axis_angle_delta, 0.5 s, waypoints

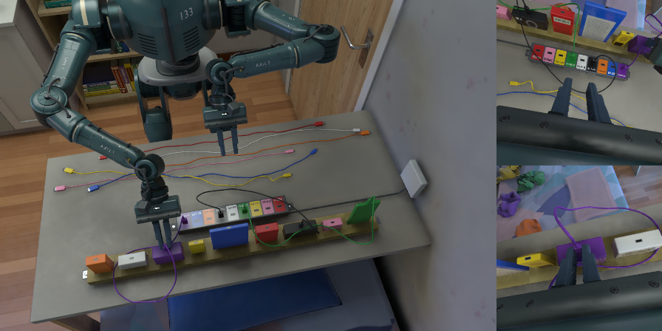R 677 -86 90, 72 1 -70, 1 -100 -1, 10. L 486 120 203, 58 0 -81, 0 -100 0, 23. Base. Camera 1072 66 1052, -52 10 -85, 18 98 0

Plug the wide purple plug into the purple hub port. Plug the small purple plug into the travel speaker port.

right rotation: -0.04 1.00 0.04 2.7; gripper: 2.3
left position: 0.3 0.0 -0.1; rotation: -0.22 -0.98 0.02 0.3
base: 0.0 0.0 0.0
